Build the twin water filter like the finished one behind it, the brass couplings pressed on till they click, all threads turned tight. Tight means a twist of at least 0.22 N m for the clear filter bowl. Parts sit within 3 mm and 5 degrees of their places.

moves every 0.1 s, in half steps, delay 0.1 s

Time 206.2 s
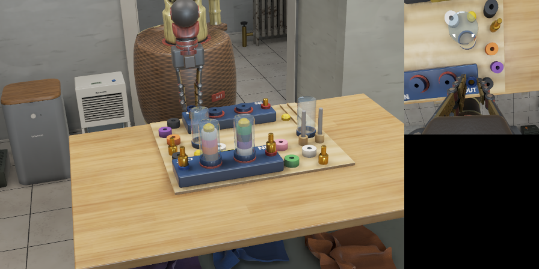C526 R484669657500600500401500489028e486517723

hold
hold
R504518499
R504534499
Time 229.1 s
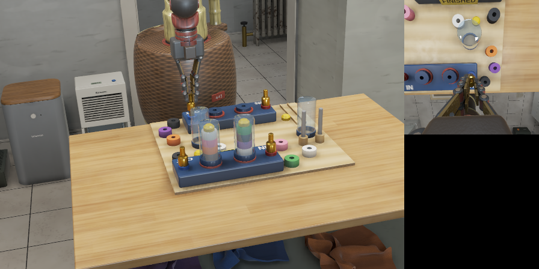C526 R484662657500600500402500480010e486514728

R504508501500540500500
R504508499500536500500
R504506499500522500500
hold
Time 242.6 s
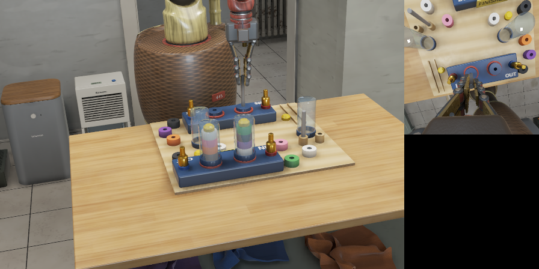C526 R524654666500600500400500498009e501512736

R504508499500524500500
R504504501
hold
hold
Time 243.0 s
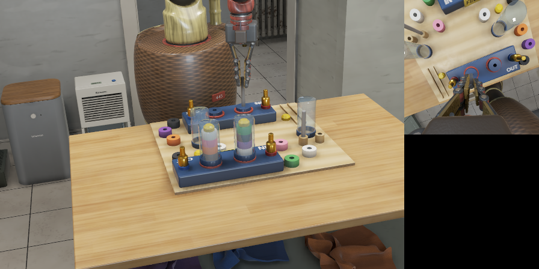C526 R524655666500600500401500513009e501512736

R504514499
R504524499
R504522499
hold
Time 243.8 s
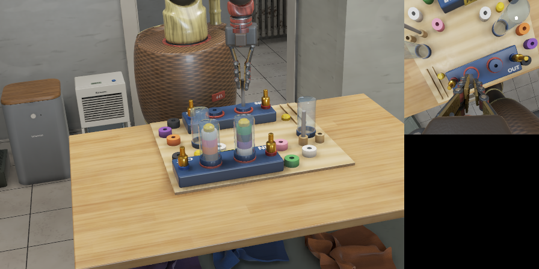C526 R524657666500600500401500513009e502513734

R504508499
hold
hold
hold
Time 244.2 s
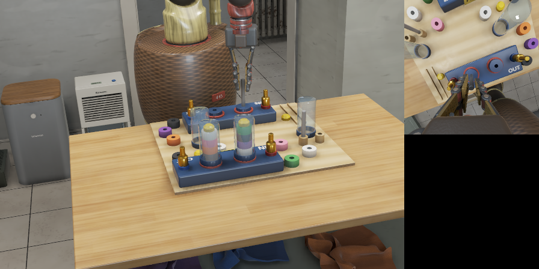C526 R524658666500600500401500513019e502513734

hold
hold
hold
hold
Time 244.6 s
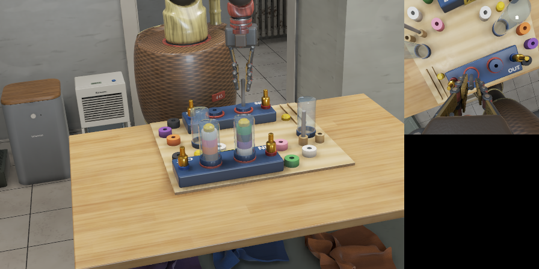C526 R524658666500600500401500513019e502513734

hold
hold
hold
hold
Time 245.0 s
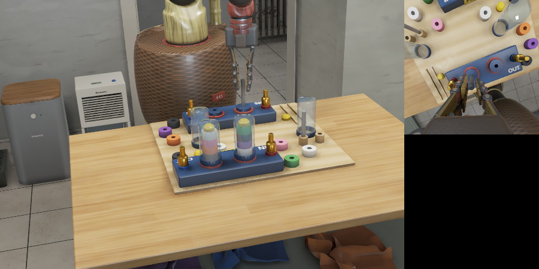C526 R524658666500600500401500513019e502513734

hold
hold
hold
hold
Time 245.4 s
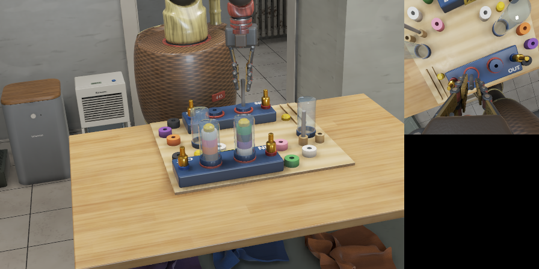C526 R524658666500600500401500513019e502513734

hold
hold
hold
R504470501501500502505
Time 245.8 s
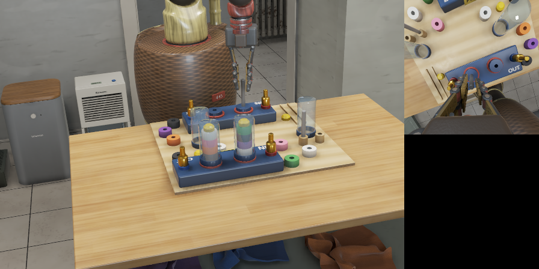C526 R524658666500600500401500513019e502513734

R504436499
R510408492
R518410484500500500500
R542446455500498500500
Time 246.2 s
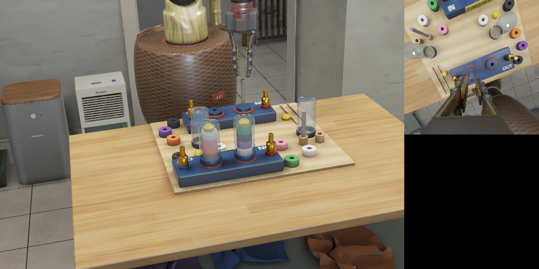C526 R525643665500600500401500512021e499509740

R565494425502496500500
R578528408502494500500
R578534406500494500500
R574534413500494500500
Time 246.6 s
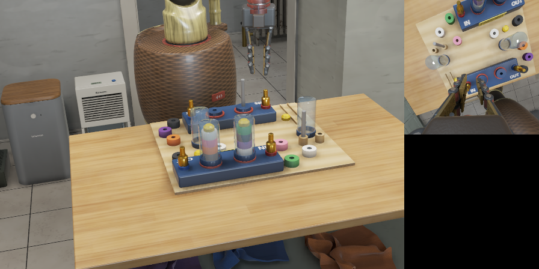C526 R538642650500600500400500509024e505513732

R574530417498494500500
R574530415
R574532415498496500500
R566536423498494500500
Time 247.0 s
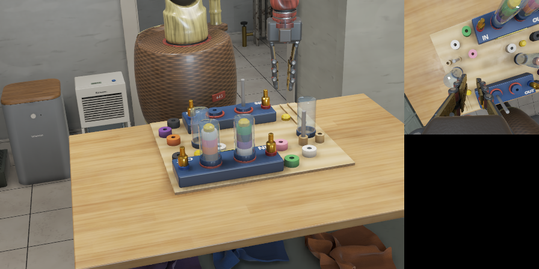C526 R553647633499600501400499506024e515524716

R554536437499494498500
R537532457
R523524475
R513514491
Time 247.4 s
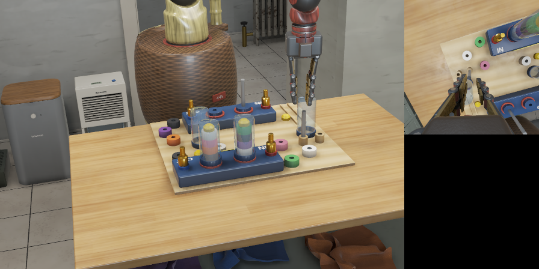C526 R563654622500600501400500503024e523536705

hold
R504504499
hold
hold
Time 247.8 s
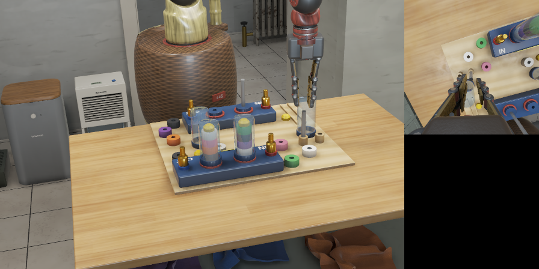C526 R563654621500600500400500503024e524537704

hold
hold
hold
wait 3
R506522501
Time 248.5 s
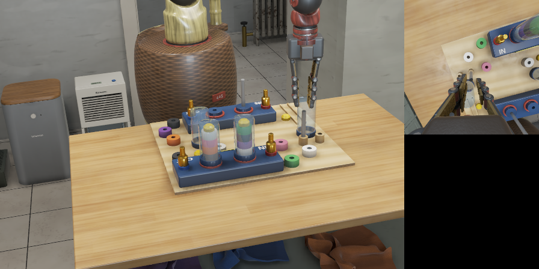C526 R563655621500600500400500503024e524537704

R506540501
R506550501
R504544499
R504536501
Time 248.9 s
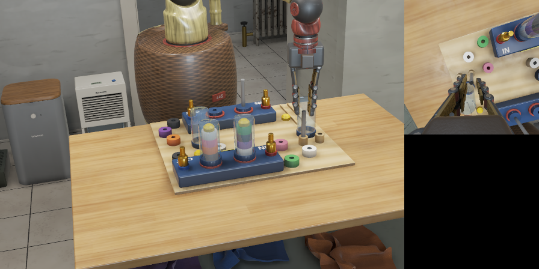C526 R564662621500600500400500503024e525540703

R502526500
R502514500
hold
R504504499
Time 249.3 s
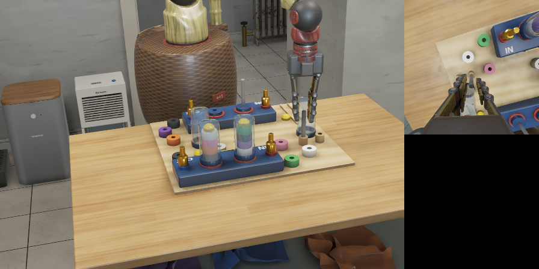C526 R564666622500600500400500503024e525542701

hold
R504504499500500502484
hold
hold
hold
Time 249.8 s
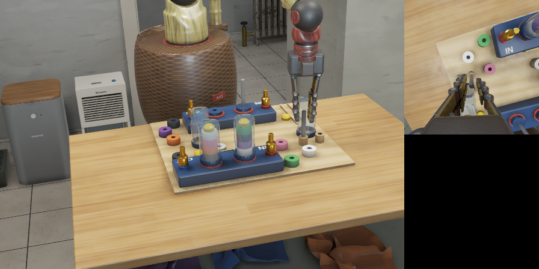C526 R564666622500600500400500503024e526542701

hold
hold
hold
hold
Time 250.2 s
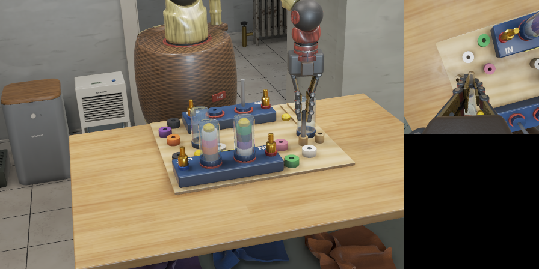C526 R564666622500600500400500503010e526542701

hold
R502504500500500500497
hold
hold
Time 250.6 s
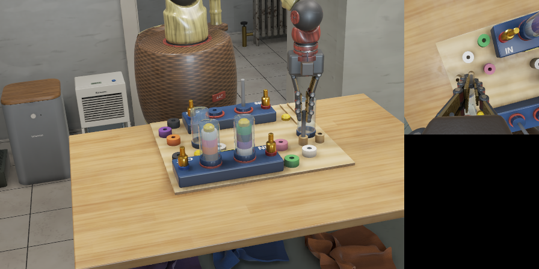C526 R564666622500600500400500503010e525542701

hold
R504504499
hold
hold
R504470501
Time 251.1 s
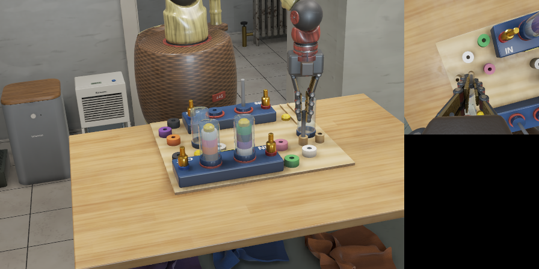C526 R564666622500600500400500503009e525542701

R501436502500498500500
R489410510500494500500
R470414524502490500500
R443440540502486500500
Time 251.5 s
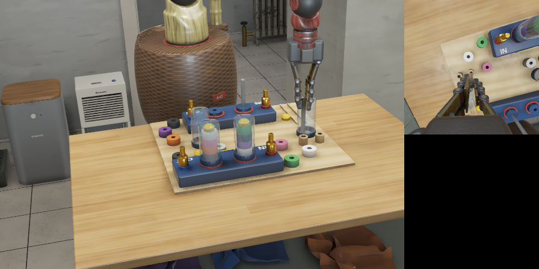C526 R563655622500600500400500501009e523536705

R419474555502486500500
R406496564501486502500
R406496566501486502500
R408496566501486502500
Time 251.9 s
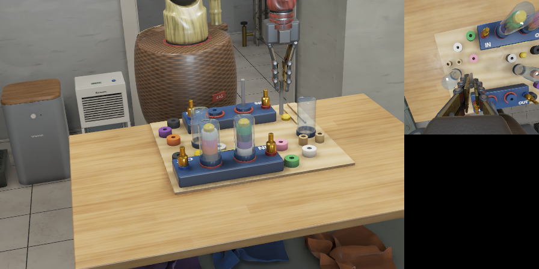C526 R547646632500600500400500491009e513523716

R408496566501486502500
R408498566501486502500
R408498564501488502500
R408498564501488502500
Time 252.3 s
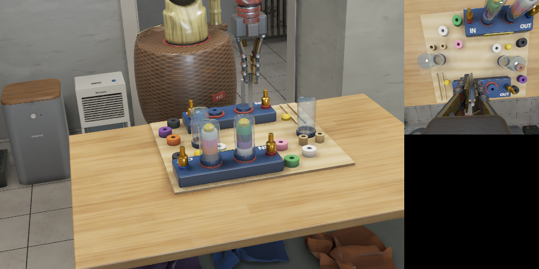C526 R526644646500600499402500481009e502514728

R411500563501486502500
R425514554501486502500
R443528540501486502500
R468536521
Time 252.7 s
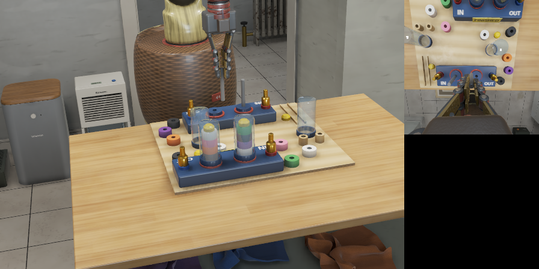C526 R507644658501600499404500472009e493509739

R487532509
R500520500
hold
R504502501
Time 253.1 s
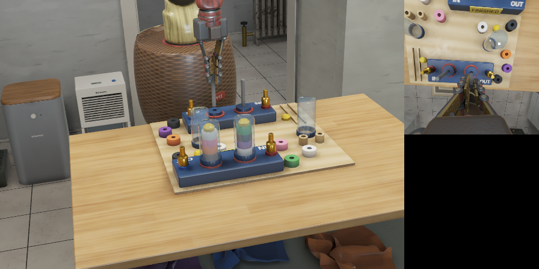C526 R502650661500600500405500468009e492510738

hold
hold
hold
hold
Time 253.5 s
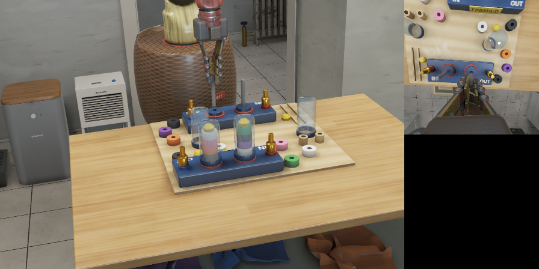C526 R502650662500600500405500468009e492510738

hold
hold
R505512497
R505520495500502500500
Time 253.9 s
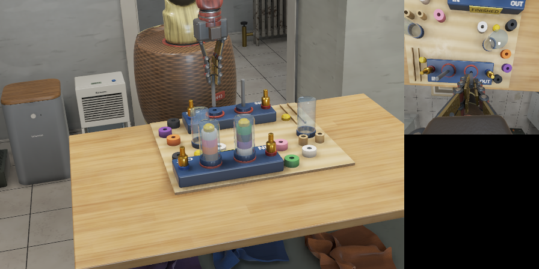C526 R502650661500600500405500468009e492510738

R505520497500516500500
R505514497500530500500
R504510499500538500500
R504508501500540500500
